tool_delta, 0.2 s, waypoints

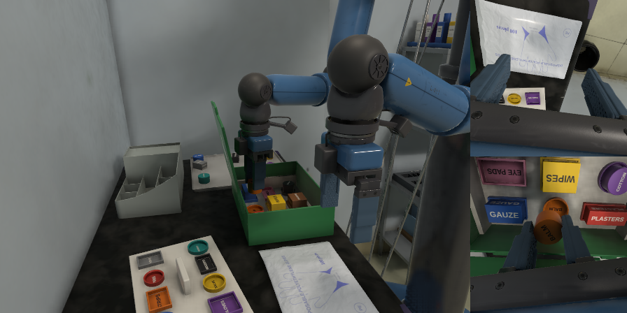R 31 347 745, -3 100 0, 37 1 -93, 35. L 153 272 445, -1 100 -1, 15 -1 -99, 94. Base. Camera 432, -2 35 94, 100 5 0

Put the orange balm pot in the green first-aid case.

R494510524500499505498 L500500499 B501500500
